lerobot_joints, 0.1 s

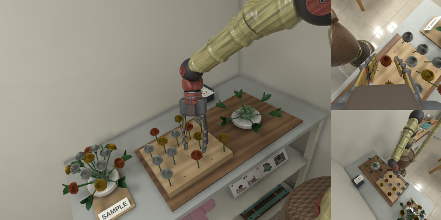R joints -33 11 14 103 24 66 -132, 375 345 176, -37 20 -91, 47 88 0, 55. Torso joints 117. Base. Camera -161 455 761, 81 -5 -59, -21 -96 -20
{"j1.pos": -32.7, "j2.pos": 11.2, "j3.pos": 14.1, "j4.pos": 102.7, "j5.pos": 23.9, "j6.pos": 66.3, "j7.pos": -131.8, "grip.pos": 41, "t1.pos": 116.9, "forward.pos": 0.0, "left.pos": 0.0, "turn_left.pos": 0.0}

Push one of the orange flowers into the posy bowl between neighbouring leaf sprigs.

{"j1.pos": -32.7, "j2.pos": 11.4, "j3.pos": 14.4, "j4.pos": 102.9, "j5.pos": 24.0, "j6.pos": 65.6, "j7.pos": -132.1, "grip.pos": 41, "t1.pos": 116.9, "forward.pos": 0.1, "left.pos": -0.1, "turn_left.pos": 0.0}
